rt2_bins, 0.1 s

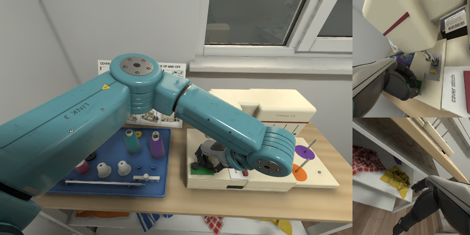R 341 -361 678, 0 0 -100, 100 0 0, 96, tips 15 -12 123, 21 106 124, 4 106 125. L 425 25 916, 0 0 -100, -37 -93 0, 18, tips 15 -32 124, 24 -65 125, 7 -65 126. Base. Head 22 42. Camera 159 31 1333, 69 28 -67, 38 -93 0

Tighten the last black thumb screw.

0 128 128 128 128 128 128 0 128 128 128 128 128 128 128 128 128 128 128 128 127 128 117 238 129 119 125 127 132 127 127 133 127 128 128 128 128 128
